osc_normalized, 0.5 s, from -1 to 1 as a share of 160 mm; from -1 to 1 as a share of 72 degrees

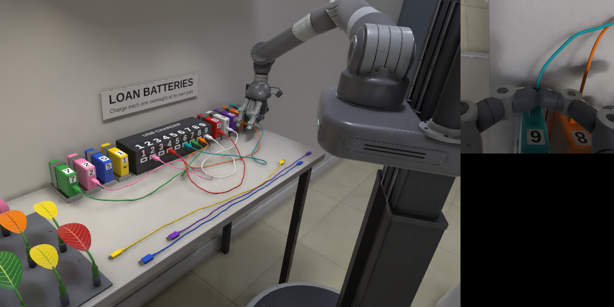R 375 -556 50, -2 10 -99, 41 91 8, 0, tips 0 -11 159, 30 105 172, 0 8 161, -30 94 176. Base. Camera 224 848 608, 16 -88 -46, -97 -21 8

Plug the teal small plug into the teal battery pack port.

[0.010, -0.006, 0.011, 0.000, 0.000, 0.000, 0.71, 0.000, -0.236, 0.117, 0.000, 0.109, -0.085, 0.000, 0.304, 0.179, 0.000, 0.136, -0.074, -0.002, 0.000, -0.001]
